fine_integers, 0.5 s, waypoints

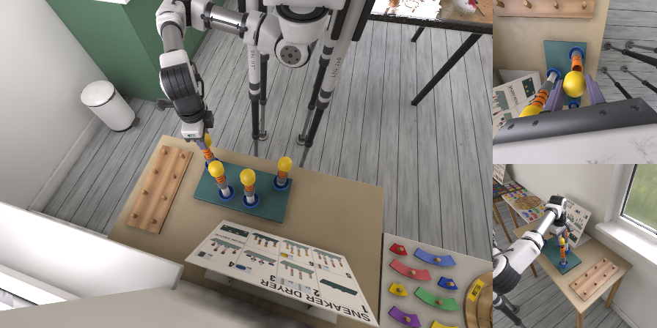R 534 -227 252, 0 0 -100, -99 -17 0, 38. Base. Camera 853 -4 815, -41 -13 -90, -19 98 -6
53399,-22695,25213,-23984,20230,9,3841,0,0,0

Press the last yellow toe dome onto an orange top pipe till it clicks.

52850,-23819,22915,-23979,20232,14,2524,4,-3,-1
